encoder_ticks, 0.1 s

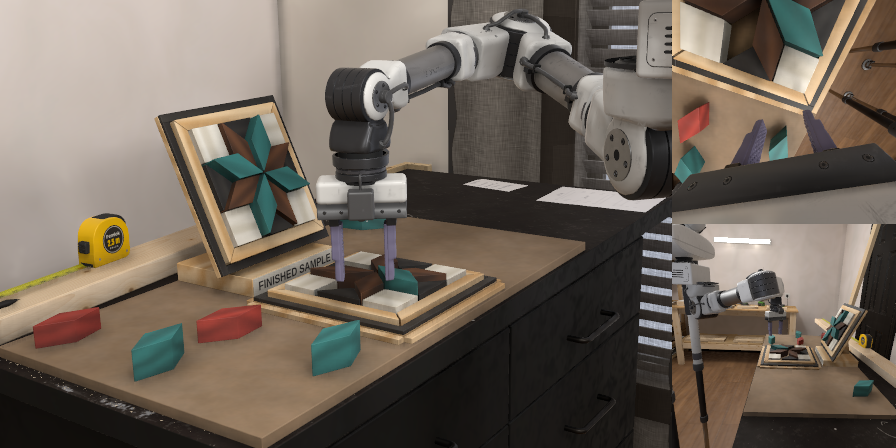R joints 41 106 -85 131 -74 84 -33, 557 154 103, 0 -2 -100, -84 -54 1, 52. Torso joints 690. Base. Camera -95 1076 460, 58 -77 -25, -80 -59 -4
2517,3256,1084,3543,1201,3006,1675,52,690,0,0,2048

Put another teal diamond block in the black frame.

2410,3264,1054,3516,1194,2979,1800,52,690,0,0,2048
